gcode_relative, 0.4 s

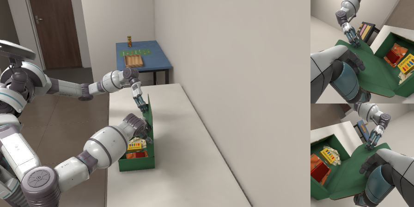R 748 -158 241, 47 20 -86, -2 98 21, 60, tips 20 17 153, 34 98 155, 9 97 154. L 761 147 244, 44 -25 -86, 10 97 -23, 61, tips 20 -16 153, 33 -98 155, 9 -98 154. Base. Camera 636 -1301 1041, 12 88 -47, 99 -15 -3

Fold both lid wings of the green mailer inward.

T1 G91 G1 X-11.4 Y23.3 Z0.4 A0.9 B1.1 C-18.6 S59.8
T1 M100 (thumb) 0.9 0.3 -0.1
T1 M100 (middle) -0.7 1.4 0.6
T2 G91 G1 X-12.8 Y-20.7 Z0.7 A-0.5 B0.8 C19.0 S59.1
T2 M100 (thumb) 0.3 -2.0 -0.2
